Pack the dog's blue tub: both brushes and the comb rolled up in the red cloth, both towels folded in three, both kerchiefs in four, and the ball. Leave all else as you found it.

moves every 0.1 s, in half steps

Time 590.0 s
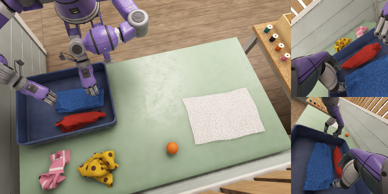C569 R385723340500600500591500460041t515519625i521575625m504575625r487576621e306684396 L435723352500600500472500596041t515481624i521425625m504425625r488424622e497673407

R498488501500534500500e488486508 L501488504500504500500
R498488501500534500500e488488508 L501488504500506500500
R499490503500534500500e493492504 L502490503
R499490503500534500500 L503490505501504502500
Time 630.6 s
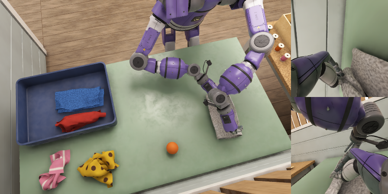C569 R611743347582556488509468406000t514541624i521553626m503552625r487547622e497721390 L617743302575565495508499600000t515466624i522451625m507452625r488453622e632677379

R469536497502506477500 L468534495501504480500e438556508
R472536497501506480500 L472534495500504483500e443552512
R483524500501504487500 L483524497499504488500
hold
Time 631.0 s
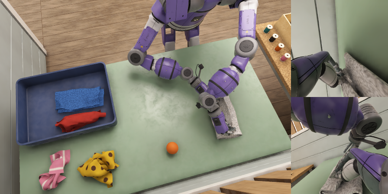C569 R606748346588546486502468405000t514541624i521553626m503552625r487547622e494728402 L612748301582557493510497599000t515466624i522451625m507452626r488453622e620688381

hold
hold
L500500500
hold
R494500499 L496500498
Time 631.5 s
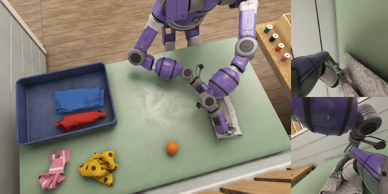C569 R606748346588546486502468405000t514541624i521553626m503552625r487547622e494728403 L612748301582557493510498599000t515466624i522451625m507452626r488453622e621687381

R487500499 L491500497
R486500500 L487500499e489512505
R487500499 L489500498e489514505
R493500500
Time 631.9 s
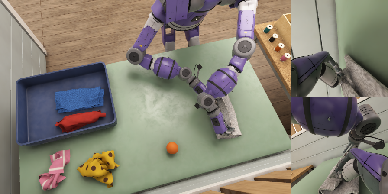C569 R604748346588546486502468405000t514541624i521553626m503552625r487547622e492727404 L610748301582557493510497599000t515466624i522451625m507452626r488453622e618689382

hold
hold
R493500500t505531485 L493498497t504467486i497519491r500499500
R488500501499498503500t503520491i499489495m501498498r500506501 L488498496501500502500t503477491i498510495m498502497r499493501
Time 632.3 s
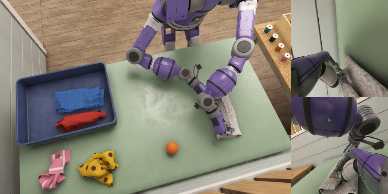C569 R603748346588546486502468405000t514541624i521554626m503552625r487547622e492727404 L610748301582557493510498599000t515466624i522451625m507452626r488453622e617690382

R486498500498496504500t502498498i499505499m501510500r499514501 L486498497501500504500t501497498i500491501m498488500r500486501e491508504
R486496500499496506500t501483500i499518500m501518500r499522500 L488498496499500506500t500511500i500484500m499481500r499478500e495510503
R487496502498496508500t501479501i499518499m500517500r501516500 L489498495499500506500t500515500i500479500m499485499r501484500e497506502
R488494501497494509500t500482501r501509499 L488494496498498508500t500514501i500483499m499486500r501491499e497502499
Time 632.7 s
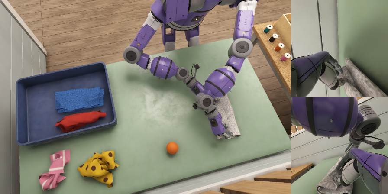C569 R600748346586550488506467406026t515528624i521569626m504569625r487567622e488723402 L607748300580560493510498599023t515473624i521436626m505435625r487433622e615691382

R488490501497490514500t500493500i500504499r501505499 L489490495499496513500t500506500i500492500m499493500r501495499e503500501
R490486500496488519500t500499500 L492490496497494517500t500501500e507500500
R493486500497488524500i500499500 L495490496496490519500e512500499
R496486501497486528500 L496486498496488522500e512498497
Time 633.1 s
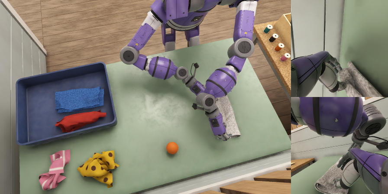C569 R597745347579561493518466408036t515521624i521573625m504573625r488572622e484714394 L605746299572569496505501600036t515479624i521428626m504428625r488428621e616691382

R497486499499486530500m500499500 L498484497497488524500e517492496
R499486498499488527500 L501486497497488521500e515490494
R498492501500492517500 L502494499499492513500
R498496501 L500498500
